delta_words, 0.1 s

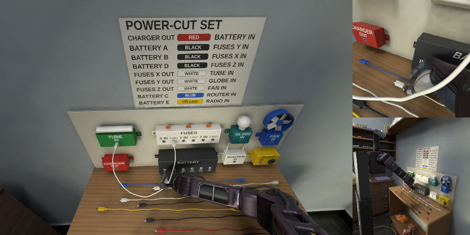R -64 675 386, -50 86 -3, -5 0 100, 12, tips 13 22 104, 13 57 106, 5 37 62, -9 34 55, -18 33 50. Base. Head -8 38. Camera 1518, 0 61 79, 100 0 0

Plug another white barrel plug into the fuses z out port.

R right 0 close 1t500500500i500500500m500500500r500500499l501500500 B500500500
